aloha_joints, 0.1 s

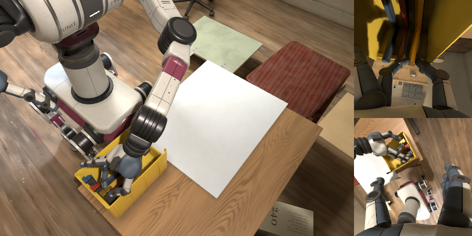R joints 171 94 68 142 108 100 -11, 400 -343 1010, 31 10 -95, -41 -88 -23, 126, tips 0 -75 145, 23 74 147, 0 74 147, -23 74 147. L joints 89 -13 101 56 89 58 57, 571 -293 789, -12 -64 -76, 99 -8 -9, 8, tips 0 12 144, 23 -101 131, 0 -13 147, -23 -99 133. Torso joints 107. Camera 881 -363 1485, -38 43 -82, 76 66 0
[1.556, -0.228, 1.766, 0.969, 1.562, 1.020, 0.989, 0.06, 0.000, 0.012, 0.144, 0.023, -0.101, 0.131, 0.000, -0.013, 0.147, -0.023, -0.099, 0.133, 2.976, 1.639, 1.180, 2.487, 1.888, 1.738, -0.192, 1.00, 0.000, -0.075, 0.145, 0.023, 0.074, 0.147, 0.000, 0.074, 0.147, -0.023, 0.074, 0.147, 0.107]

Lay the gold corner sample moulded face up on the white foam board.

[1.565, -0.217, 1.767, 0.992, 1.559, 1.021, 1.004, 0.00, 0.000, -0.012, 0.131, 0.023, -0.093, 0.137, 0.000, 0.026, 0.121, -0.023, -0.092, 0.138, 2.976, 1.638, 1.181, 2.487, 1.889, 1.738, -0.191, 1.00, 0.000, -0.075, 0.145, 0.023, 0.074, 0.147, 0.000, 0.074, 0.147, -0.023, 0.074, 0.147, 0.107]
